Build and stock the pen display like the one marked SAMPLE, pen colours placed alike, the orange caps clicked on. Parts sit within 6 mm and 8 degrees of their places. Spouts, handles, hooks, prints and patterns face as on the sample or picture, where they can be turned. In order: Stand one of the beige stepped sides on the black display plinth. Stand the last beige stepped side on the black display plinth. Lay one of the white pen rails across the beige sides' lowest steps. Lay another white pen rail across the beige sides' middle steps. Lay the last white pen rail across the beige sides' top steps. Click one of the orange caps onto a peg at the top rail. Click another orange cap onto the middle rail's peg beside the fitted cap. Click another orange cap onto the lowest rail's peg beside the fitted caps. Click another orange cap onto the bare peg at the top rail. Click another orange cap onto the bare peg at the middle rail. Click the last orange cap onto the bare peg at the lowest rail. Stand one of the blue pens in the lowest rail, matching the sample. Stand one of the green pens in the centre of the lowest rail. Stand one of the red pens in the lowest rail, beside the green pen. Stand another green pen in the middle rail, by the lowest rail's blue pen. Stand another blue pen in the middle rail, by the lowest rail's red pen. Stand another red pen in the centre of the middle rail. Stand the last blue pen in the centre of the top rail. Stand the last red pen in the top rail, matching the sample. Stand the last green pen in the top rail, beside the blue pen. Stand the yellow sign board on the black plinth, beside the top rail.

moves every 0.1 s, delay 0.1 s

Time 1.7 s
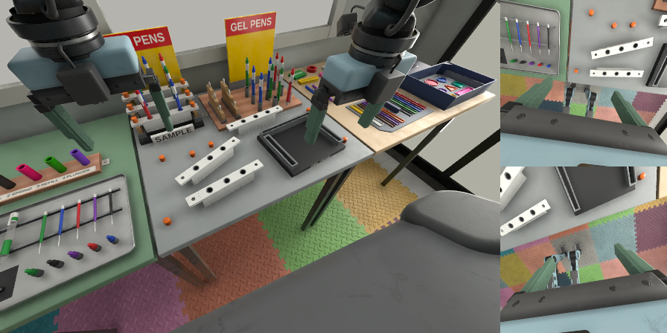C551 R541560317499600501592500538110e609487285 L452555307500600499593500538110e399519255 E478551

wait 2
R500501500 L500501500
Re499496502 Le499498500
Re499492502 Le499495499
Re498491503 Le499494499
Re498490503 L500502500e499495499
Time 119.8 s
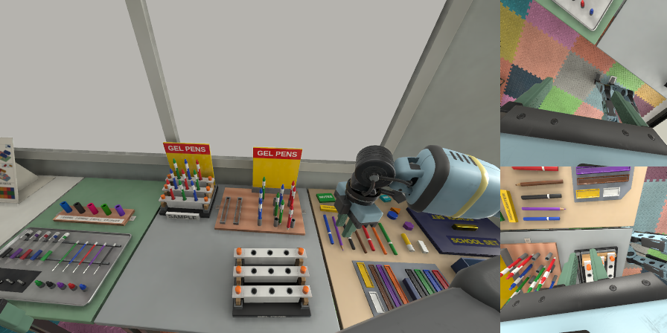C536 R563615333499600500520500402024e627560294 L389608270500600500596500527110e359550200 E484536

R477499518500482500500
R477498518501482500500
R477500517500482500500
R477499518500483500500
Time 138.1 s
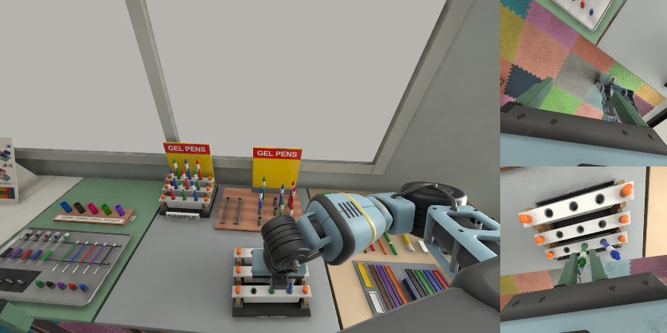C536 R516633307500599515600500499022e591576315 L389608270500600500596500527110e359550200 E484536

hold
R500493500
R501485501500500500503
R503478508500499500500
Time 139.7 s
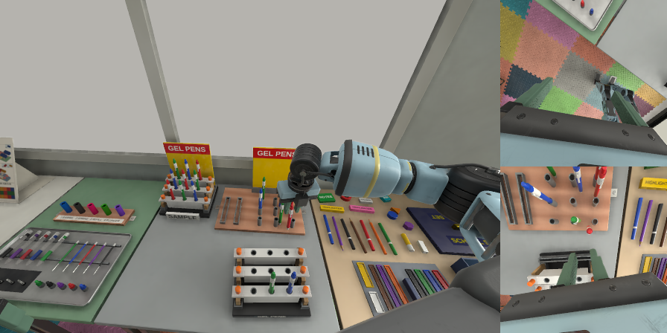C536 R535623357498599514599500516025e604563313 L389608270500600500596500527110e359550200 E484536

R505500515500499500500
R502500506
hold
hold
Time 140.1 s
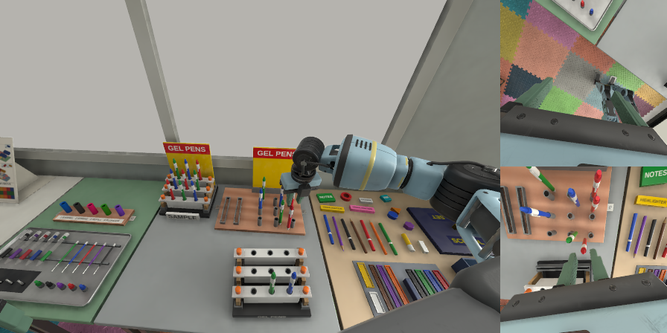C536 R538623365497599514598500519025e603563313 L389607270500600500596500527110e359550199 E484536

hold
hold
R499509501
R499517502501501500500
R500523501
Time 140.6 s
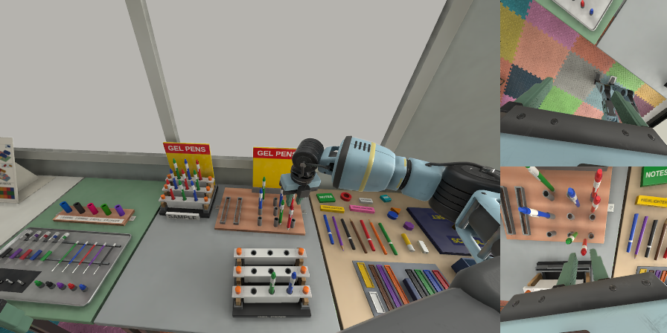C536 R538627365497599515598500518025e602565313 L389608270500600500596500527110e359550199 E484536

R500524500500501500500
R500520499
R499512500
R499506500
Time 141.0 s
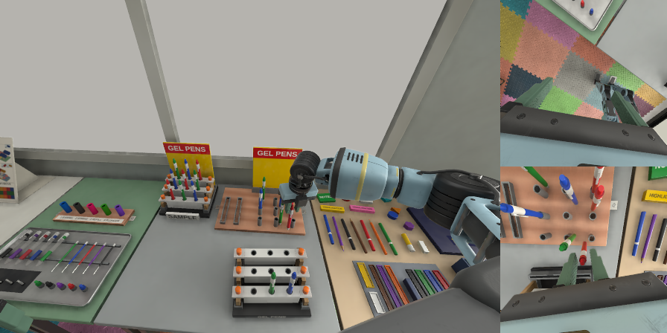C536 R538635365498599515598500517025e601568313 L389607270500600500596500527110e359550199 E484536

hold
hold
R500500500500500500484
hold
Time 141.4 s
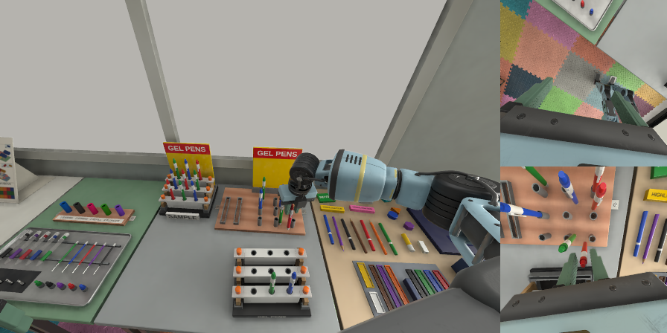C536 R538636365498599515598500517021e601568313 L389607270500600500596500527110e359550199 E484536

hold
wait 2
R500499500500500500497
hold
hold
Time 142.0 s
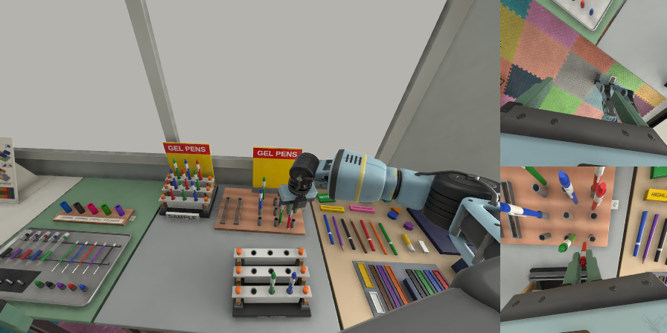C536 R538635365498599514598500517011e601568313 L389607270500600500596500527110e359550199 E484536

hold
R500493500
R500484500
R500471500
R500462498
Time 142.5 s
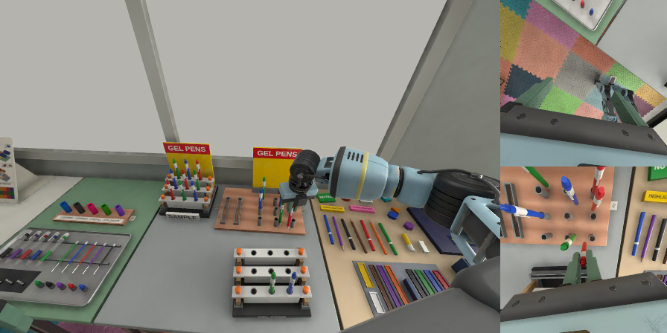C536 R538630365498599514598500517011e602565313 L389607270500600500596500527110e359550199 E484536

R495459491500499500500
R489463481
R482474469499499500500
R476485460499498500500
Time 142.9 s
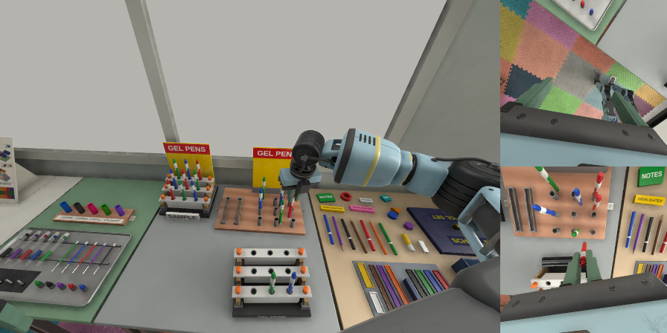C536 R534614359497599515598500518011e603560314 L389607270500600500596500527110e359550199 E484536

R473493456
R473496454499498500500e489498505
R473498454499498500500e486498507
R473497454499498500500
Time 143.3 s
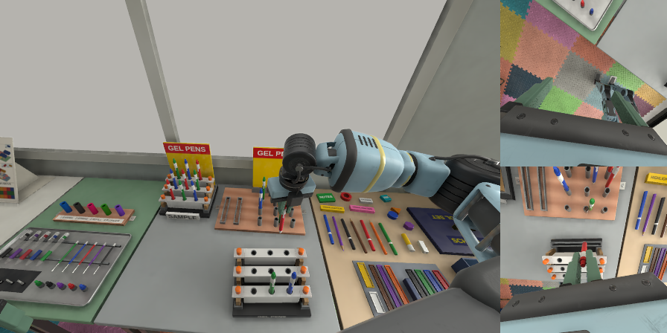C536 R522610340497599514598500521011e599559316 L389608271500600500596500527110e359550200 E484536

R473499454499498499500
R473497455500498500500
R474502456499498500500
R476509459499498500500
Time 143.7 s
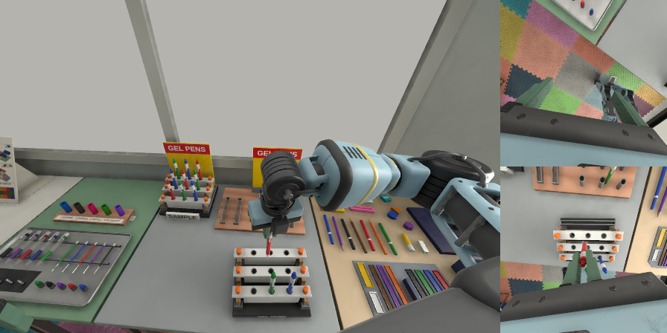C536 R511610319497599514597500524011e587561320 L389608270500600500596500527110e359550200 E484536

R481519469499498500500
R488526481
R495523491
R499515497
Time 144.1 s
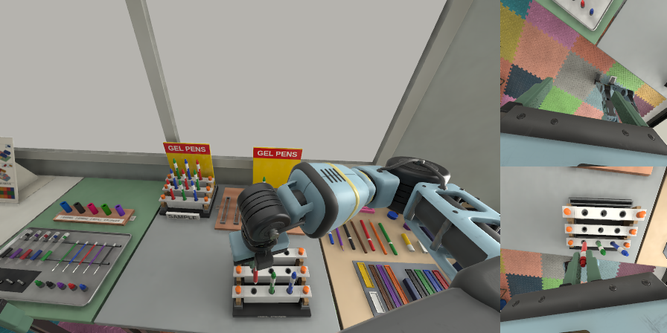C536 R503618307497599513597499526011e579567321 L389608270500600500596500527110e359550200 E484536

R500506499
R500502499500499500500
hold
hold
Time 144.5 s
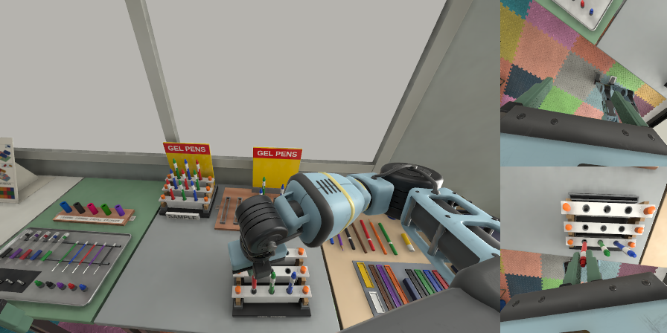C536 R503621307497599513596500527011e579568321 L389608270500600500596500527110e359550200 E484536

hold
R499505500
R499511500499500501500
R499515500
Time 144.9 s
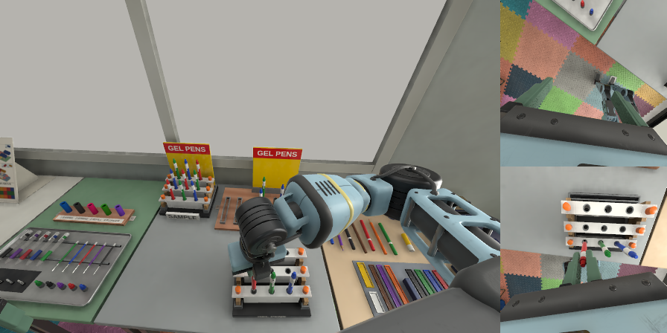C536 R503624307496599512596500527011e579570321 L389608270500600500596500527110e359550200 E484536

R500515500
R500515500
R500514500
R500512500
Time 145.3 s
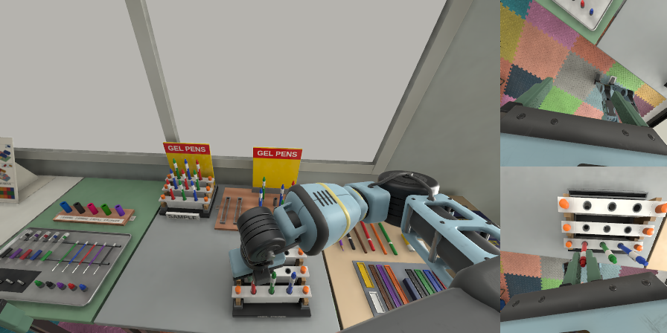C536 R503630307496599512596501527011e580573320 L389608270500600500596500527110e359550200 E484536

R500509500
R500506500
hold
hold
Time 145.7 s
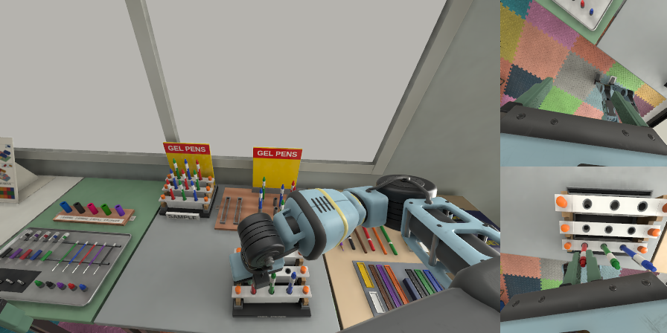C536 R503633307496599512596501527011e580574319 L389608270500600500596500527110e359550200 E484536

R500500500500500500511
hold
hold
hold
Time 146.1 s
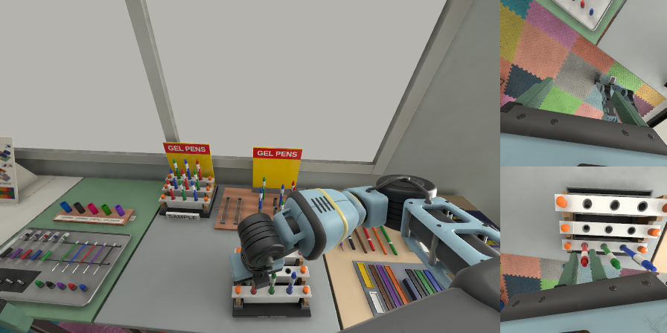C536 R503633307496599512596500527022e580574319 L389608270500600500596500527110e359550200 E484536

hold
hold
R500493500
R500485501500501500503
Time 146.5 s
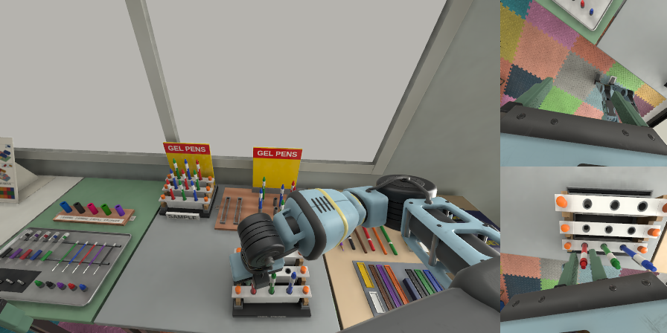C536 R503632307496599512596501527022e580574319 L389608270500600500596500527110e359550200 E484536

R502475505501502500500
R505469511501504500500
R511474524500507500500
R516484536500508500500
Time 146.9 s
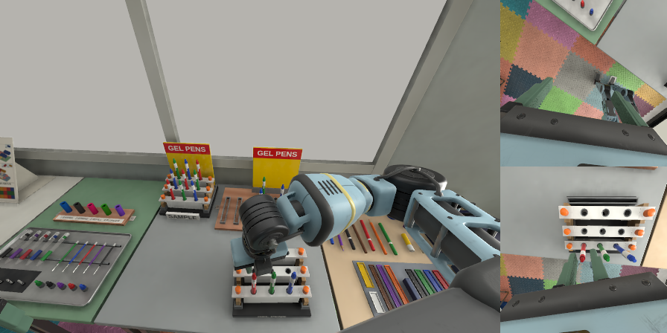C536 R506620313497599513598501520025e583567320 L389608270500600500596500527110e359550200 E484536

R518494544500509500500
R520501547500510500500
R521504548501510500500
R520504549501510500500
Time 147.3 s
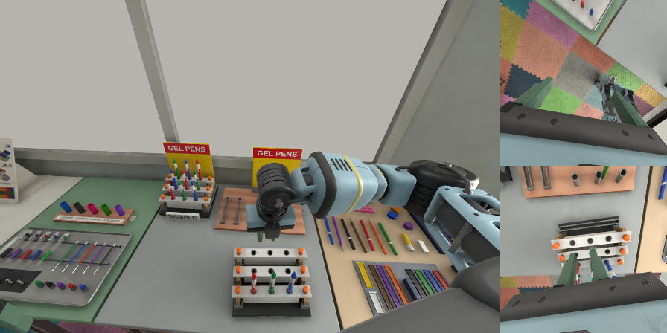C536 R514619333499599513600501506025e592565318 L389608270500600500596500527110e359550200 E484536

R520505549501510500500
R521505548501510500500
R521505548501510500500
R520504547501509500500
